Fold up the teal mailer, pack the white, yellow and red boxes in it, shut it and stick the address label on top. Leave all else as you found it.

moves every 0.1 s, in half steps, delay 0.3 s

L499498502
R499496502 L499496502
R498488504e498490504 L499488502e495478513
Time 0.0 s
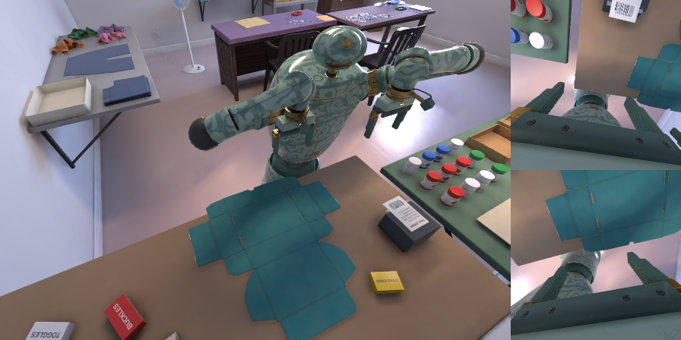C547 R528633397499600501409500459110e462603382 L601624409500600499409500459110e665579445

R498476504498500499500e499480506 L498476504e491458522
R498466504e497468510 L497466505498500499500e489450526
R500460504e498462512 L497458505e487448525
R501452503e501456512 L501452503e485446524
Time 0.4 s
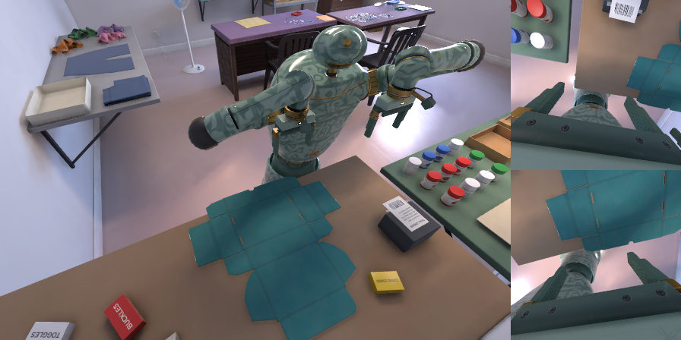C547 R528631397499600501409500459110e461603382 L601622409500600499409500459110e664577446

R499452502e498456512 L501452503e486448522
R499456502e495458513 L499458502e488454519
R499462502e496462512 L499464502e490460515
R500466500e496464512 L500464500e492462511
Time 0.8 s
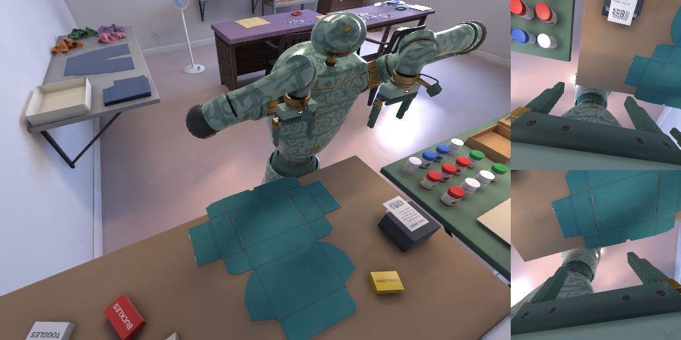C547 R528622397500600500409500459110e461595385 L601613410500600499409500459110e661565452

R500462500e496460512 L499462502e491458513
R501456503e497456514 L499458502e490454515
R501458503e495456513 L499458502e491456513
R500458500e495456513 L500458500e491456513
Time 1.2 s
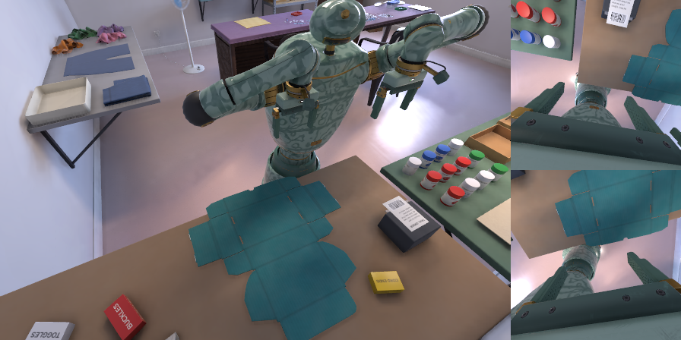C547 R528614397500600500409500459110e461586387 L601605410500600499409500459110e659556455

R500456500e495456513 L500458500e491456513
R499458502e496456512 L499458502e492458511
R499458502e496456512 L501458503e492458511
R500460500e496456512 L502460501e492458511
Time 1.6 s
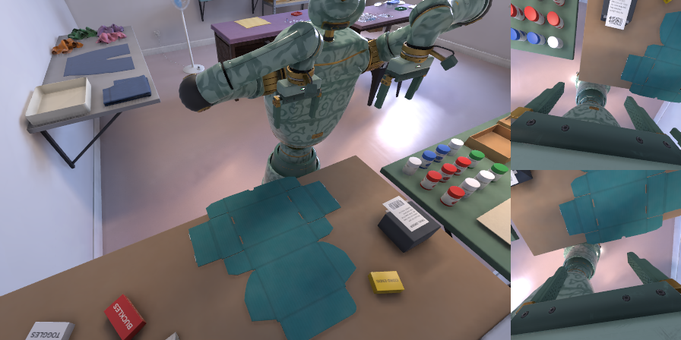C547 R528604397500600500409500459110e460576390 L601596410500600499409500459110e657546458

R502460501e496456512 L500460500e491458509
R502458501e496454512 L500458500e491456509
R500454500e496454512 L500456500e490456511
R500456500e497456510 L500458500e491458509
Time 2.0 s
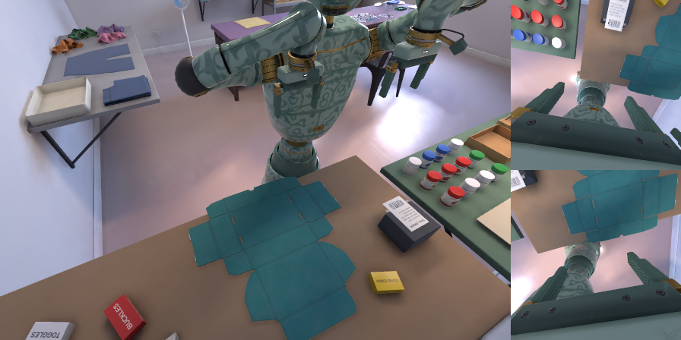C547 R528596397499600500409499459110e459567393 L601587410500600499409500459110e655537460

R500458500e497458510 L500460500e492460507
R500460500e497458510 L500460500e492460507
R499462502e497458510 L499462502e492460507
R500462500e497458510 L500462500e493460505
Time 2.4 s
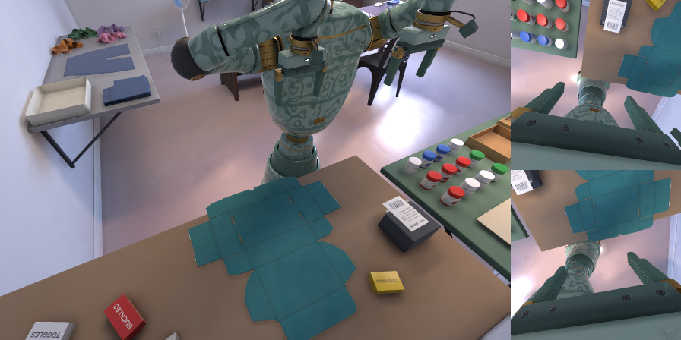C547 R528586397499600500409499459110e459557395 L601578410500600499409500459110e653528462

R502464501e498458508 L500464500502500501500e494462506
R502470501e498462508 L500470500e495464504
R500480500502500501500e497472505 L500480500e498474504
R501490498e498486504 Le500488500
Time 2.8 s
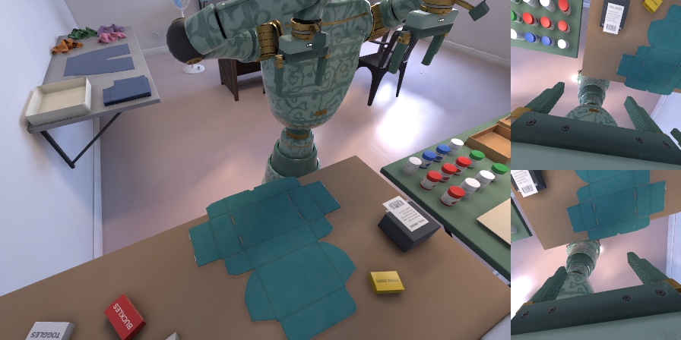C547 R528578397499600500409499459110e459547397 L601570409500600499409500459110e651519464

L501498498
hold
hold
hold
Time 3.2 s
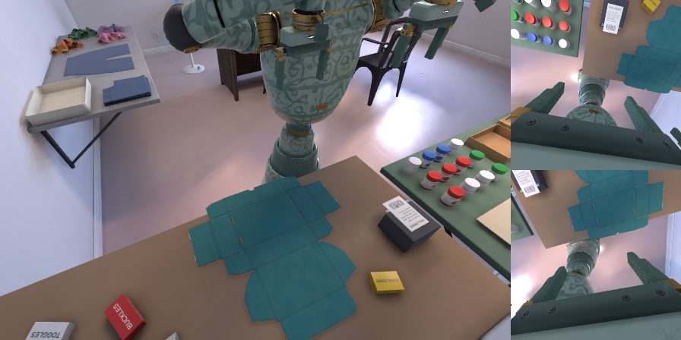C547 R528575397499600501409499459110e459541398 L601567409500600499409500459110e650514464

B500499500
B500495500
B500489500
B501482500
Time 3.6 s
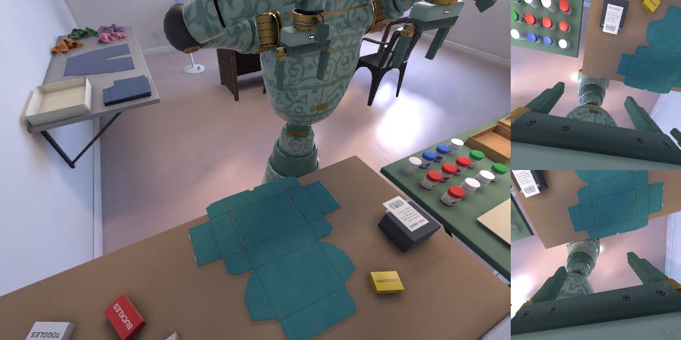C547 R528575397499600500409499459110e459541398 L601567409500600499409500459110e650514464

L496498500 B502475500
B502469500
B501463500
B502457500
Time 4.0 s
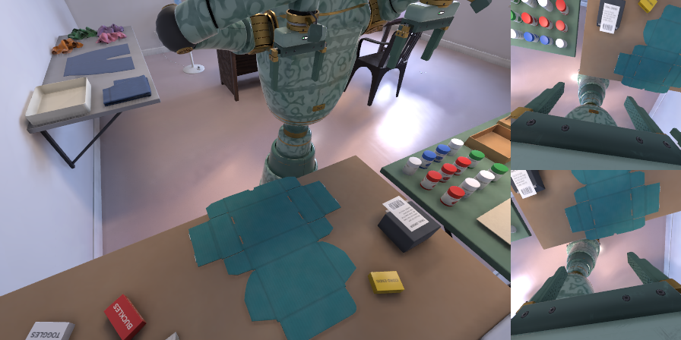C547 R523575394499600500409499459110e455541396 L596566407500600499409499459110e646514462

B502453500
B502450500
B503446500
B503444500
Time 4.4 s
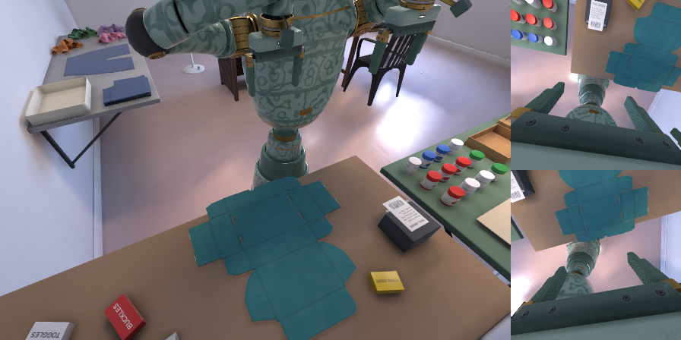C547 R508575387499600500409499459110e441541389 L581566399500600499409500459110e632514455

B502444500
B502444500
B503445500
B503447500
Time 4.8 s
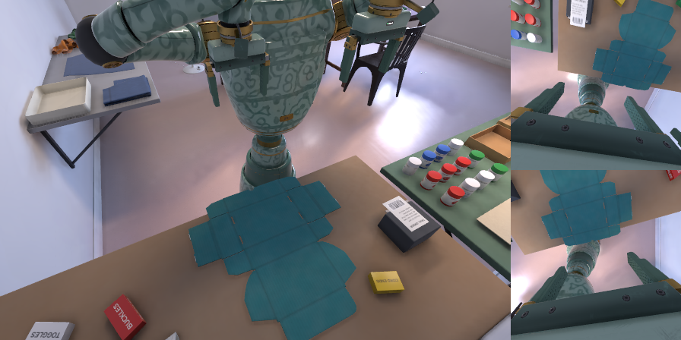C547 R487575376499600500409499459110e420541379 L560566388500600499409500459110e612514445

B502449501
B502453500
B502458500
B502463500
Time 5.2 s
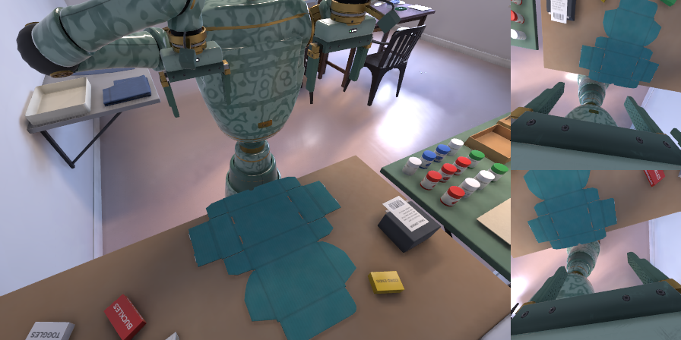C547 R466575365499600500409499459110e399541368 L540566378500600499409500459110e591514434

B501470500
B501475500
B501482500
B501489500
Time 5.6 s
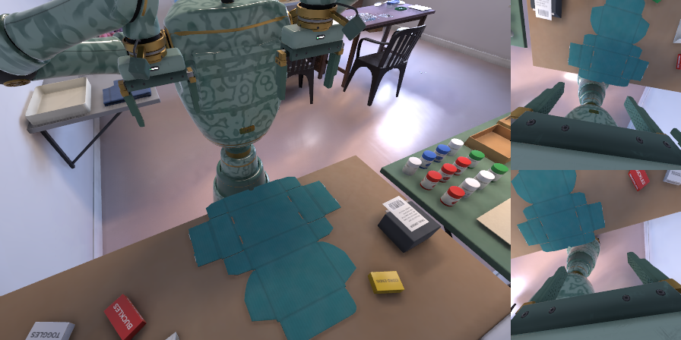C547 R451575357499600500409499459110e383541360 L524566370500600499409500459110e574514426

hold
hold
hold
hold
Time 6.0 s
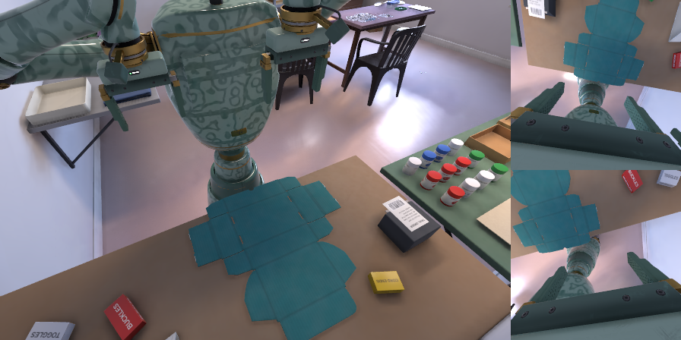C547 R445575354499600501409499459110e376541356 L518566367500600499409500459110e567514422

hold
hold
hold
hold
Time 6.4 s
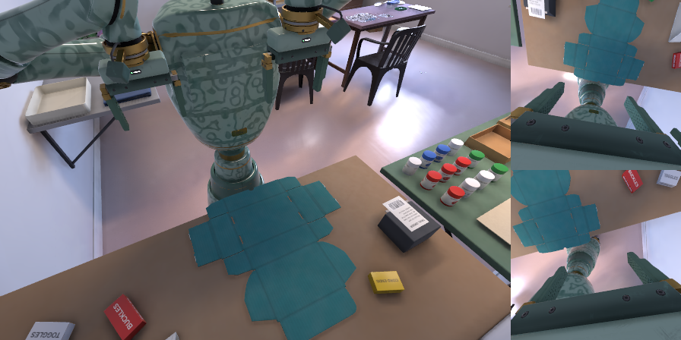C547 R445575355499600500409499459110e376541356 L518566367500600499409500459110e567514422

L500502500
L503508499
L507520499502502501500
L513534498504504502500e519532485
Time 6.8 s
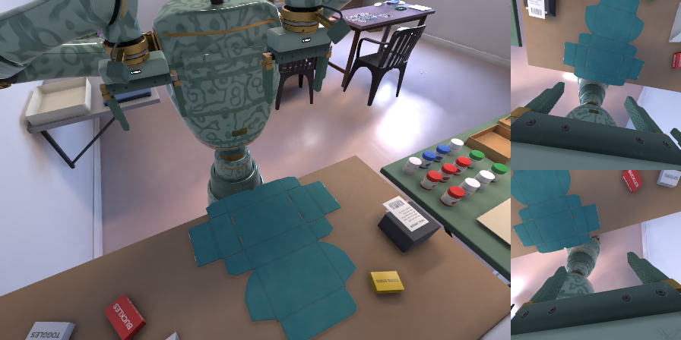C547 R445575355499600500409499459110e376541356 L518566367500600499409500459110e567514422

L516548495504506502500e530548482
L521558495503506504500e534558482
L522572496503506504500e540570485
L524584497503506504500e541582486
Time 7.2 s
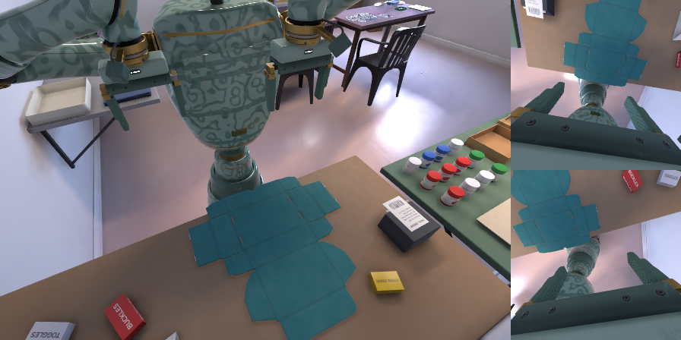C547 R445575355499600500409499459110e376541356 L520572366499600501408500461110e569517420

L525592500500506504500e541590490
L527600505500506504500e543602496
L527608512500504504500e539610503
L526612518500502504500e539614516
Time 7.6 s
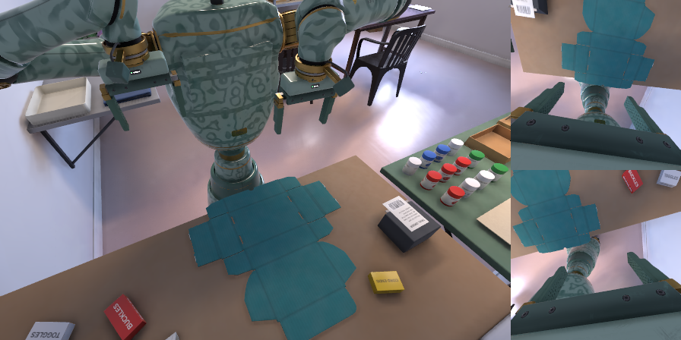C547 R445575355499600500409499459110e376541356 L525588365496600503406498465110e577532416

L525616525500502504500e534618525
L525614529498500504500e529616536
L525612538e523612546
L525610547497496501500e519606558
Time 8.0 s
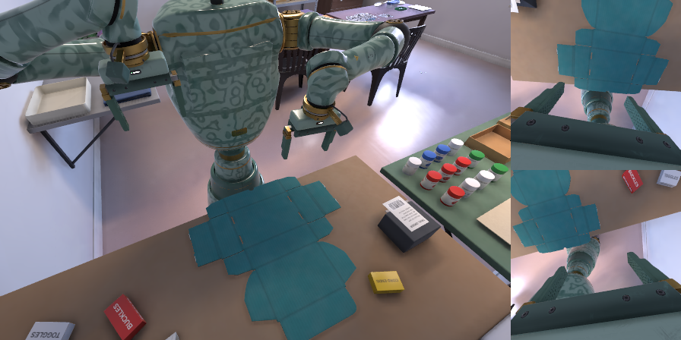C547 R445575355499600500409499459110e376541356 L531612368493600503405494468110e586555417

L525604552498494499500e516596565
L525596556497494496500e509586568
L523588560497494496500e505576573
L523576560498494495500e503564572
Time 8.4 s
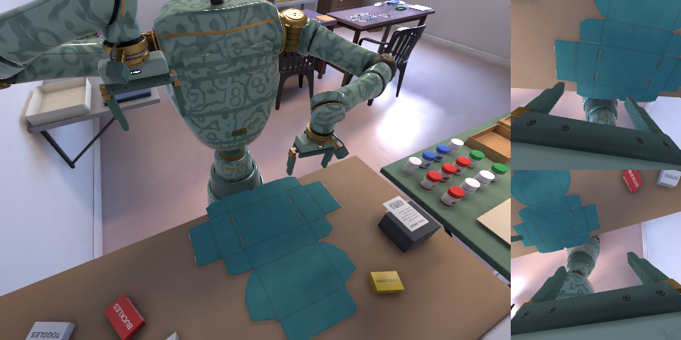C547 R445575355499600500409499459110e376541356 L536636376491600502406492467110e591580427

L523566560499494493500e500552568
L519558558499496493500e498542564
L518546552499496493500e497532557
L515536544499496493500e497524548
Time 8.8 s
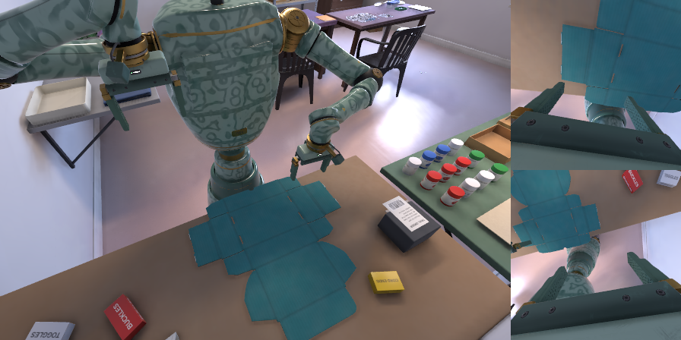C547 R445575355499600500409499459110e376541356 L542654388493600500407494463110e593596442

L513528536501498494500e497516537
L508520527e497512528
L506512519501498498500
hold
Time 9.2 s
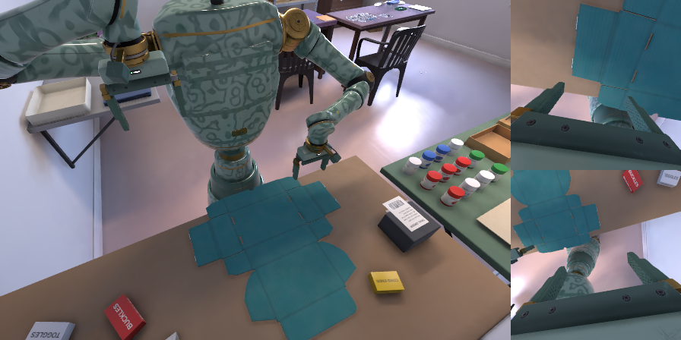C547 R445575355499600500409499459110e376541356 L545664399498600500408498460110e592603455

L501500503
hold
hold
hold
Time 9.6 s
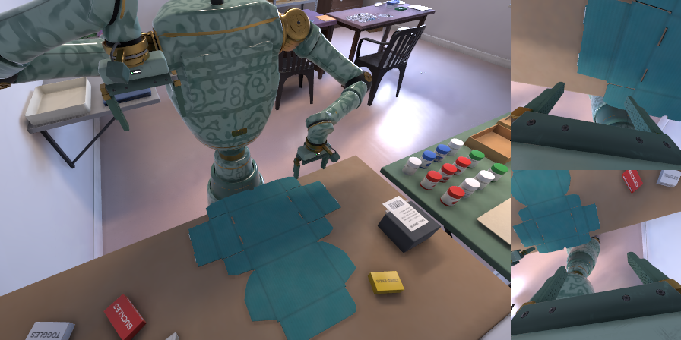C547 R445575355499600500409499459110e376541356 L547666402499600500409500459110e592605459

hold
L498498499
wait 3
R499502502
R502508505505504498500
R502520513514508499500
R504534522522512496500e491520500
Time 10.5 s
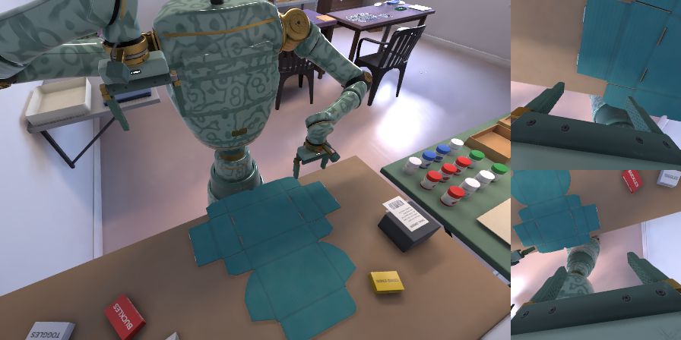C547 R445575355499600500409499459110e376541356 L546666402499600500409500459110e592605459

R507546533532520494500e485524503
R511552549542528493500e480538503
R513554561553536494500e478548504
R519552571564546495500e473548508
